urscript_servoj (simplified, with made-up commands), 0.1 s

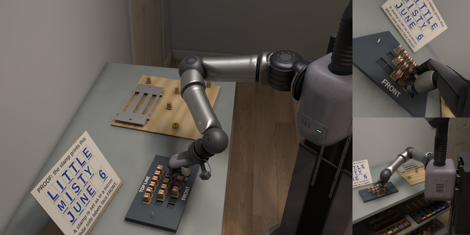R joints 80 57 85 122 -133 -103 122, 450 -205 47, 1 -2 -100, 54 -84 2, 4, tips 13 28 104, 13 51 105, 5 38 53, -8 36 47. Torso joints 791. Base. Camera 1001 448 935, -51 -61 -61, -77 64 0
servoj([1.4023, 0.9952, 1.4760, 2.1291, -2.3293, -1.7966, 2.1349])
rq_move(244)
set_thumb([0.013, 0.028, 0.104])
set_index([0.013, 0.051, 0.105])
set_middle([0.005, 0.038, 0.053])
set_ring([-0.008, 0.036, 0.047])
set_torso([0.791])
set_base([0.000, 0.000, 0.0000])

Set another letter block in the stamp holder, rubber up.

servoj([1.3919, 0.9899, 1.4636, 2.1201, -2.3427, -1.7833, 2.1439])
rq_move(255)
set_thumb([0.014, 0.041, 0.100])
set_index([0.015, 0.038, 0.101])
